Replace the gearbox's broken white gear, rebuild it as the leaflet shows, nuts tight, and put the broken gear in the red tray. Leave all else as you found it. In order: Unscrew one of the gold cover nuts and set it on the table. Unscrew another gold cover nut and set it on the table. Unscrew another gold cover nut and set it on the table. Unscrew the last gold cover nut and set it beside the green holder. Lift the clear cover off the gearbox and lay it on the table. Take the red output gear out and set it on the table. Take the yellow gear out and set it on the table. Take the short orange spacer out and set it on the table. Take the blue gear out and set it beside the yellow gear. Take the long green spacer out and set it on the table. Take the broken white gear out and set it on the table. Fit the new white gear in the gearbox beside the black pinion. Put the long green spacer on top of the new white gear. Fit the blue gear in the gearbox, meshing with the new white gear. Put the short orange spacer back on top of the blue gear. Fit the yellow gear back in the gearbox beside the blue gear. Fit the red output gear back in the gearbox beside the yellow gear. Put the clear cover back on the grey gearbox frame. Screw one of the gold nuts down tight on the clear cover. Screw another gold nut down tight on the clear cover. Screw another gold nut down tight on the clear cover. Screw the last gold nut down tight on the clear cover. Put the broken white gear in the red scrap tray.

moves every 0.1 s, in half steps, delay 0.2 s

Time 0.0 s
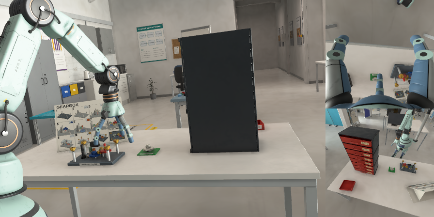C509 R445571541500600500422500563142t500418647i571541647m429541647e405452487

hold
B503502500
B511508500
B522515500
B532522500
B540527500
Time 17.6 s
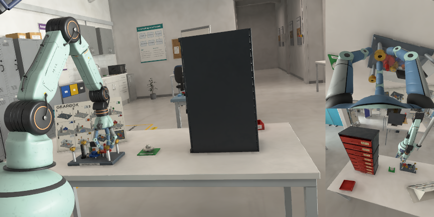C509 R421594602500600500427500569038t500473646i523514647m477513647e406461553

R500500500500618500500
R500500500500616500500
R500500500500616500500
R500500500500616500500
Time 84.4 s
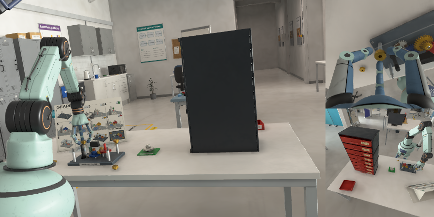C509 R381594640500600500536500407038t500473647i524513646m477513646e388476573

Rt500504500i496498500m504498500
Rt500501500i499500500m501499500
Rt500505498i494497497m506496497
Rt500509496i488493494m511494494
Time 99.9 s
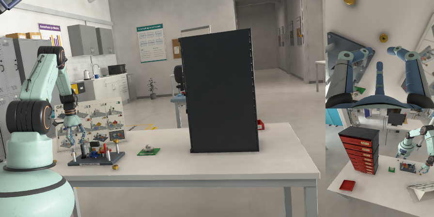C509 R368595649500600500539500592040t500472646i524514646m476514646e382483579

R572482473499600498500
R572490473499600498500
R574494472500600500500
R574496472500598500500
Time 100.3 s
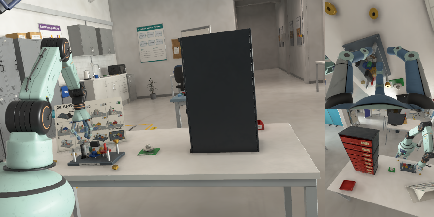C509 R386588643500600500595500530040t500472646i524514646m476514646e391475572

R574500472499600498500
R572500473499600498500
R574500472499600498500
R574500472499598498500
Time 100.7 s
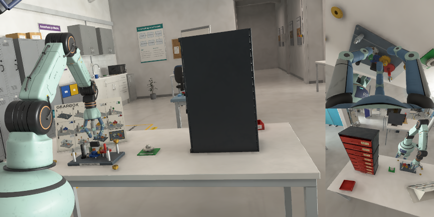C509 R402588637500600500589500455040t500472646i524514646m476514646e399472568

R572500473501596497500
R566500474501590497500
R553500479499574498500
R540500486499554498500
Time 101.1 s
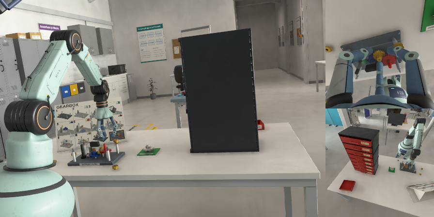C509 R417588632500600500543500410040t500472646i524514646m476514646e404471565

R526500492500534500500
R513498495500518500500
hold
R500500500499502498500
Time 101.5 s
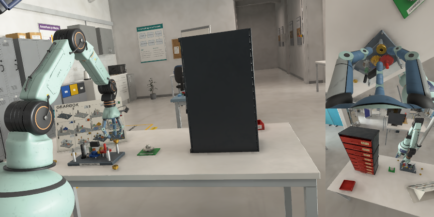C509 R426588628500600500501500400040t500472646i524514646m476514646e408470564

hold
R500500500500500500500
hold
hold
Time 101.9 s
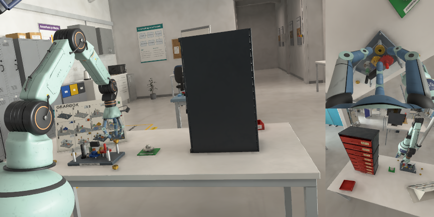C509 R427588628500600499497499400040t500472646i524514646m476514646e408470563

hold
R500510500
R500520500
R503526501501500502500
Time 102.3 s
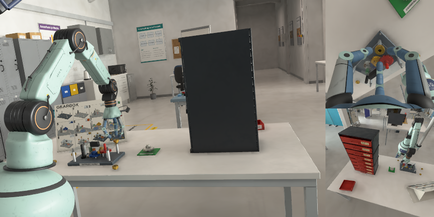C509 R427589628500600499497499400040t500472646i524514646m476514646e408471564

R503528501
R501520502502500499500
R500510500
hold
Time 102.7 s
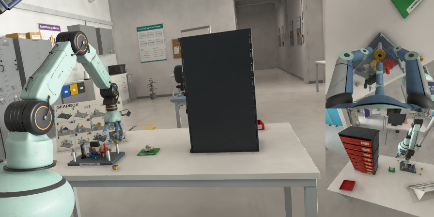C509 R427594628499600500497500400040t500472646i524514646m476514646e409473566

R500502500
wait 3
Rt500504500i496497500m508495500
hold
Rt500504500i496497500m504498500
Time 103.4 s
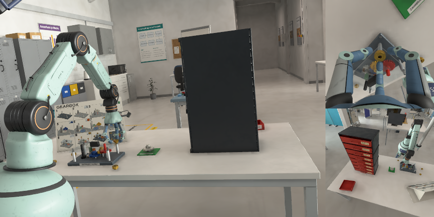C509 R427595628500600500497500400040t500472646i524514646m476514646e409473566

Rt500504500i496498500m503498500
Rt500504500i496498500m500501500
Rt500501500i498499499m503499499
Rt500507496i490494494m512493494
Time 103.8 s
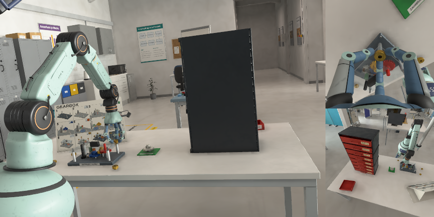C509 R427595628500600500497500400028t500477646i520511647m481510647e409473566

Rt500515492i480489488m522488487
R500500500t500517491i478487486m524486485
Rt500511495i483490490m519490489
R500498500500478500500i483490490
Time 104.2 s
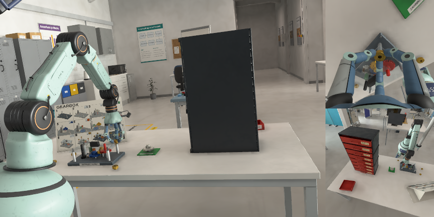C509 R427595628500600500497500400021t500482644i516509645m484508645e409474566

R500498500500438500500
R501498502500414500500m519492489
R501498502500406500500t500512494i481489489m521491488
R501498502500404500500t500515493i479488487m523490486
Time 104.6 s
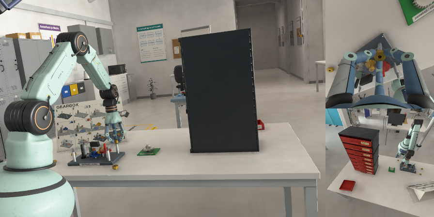C509 R427595628500600500527500404021t500482645i516509645m484508645e409473566

R501498502500404500500t500517491i476486484m526488483
R501498502500404500500i475486483m527488482
R501498502500404500500
R501498502500404500500t500517491
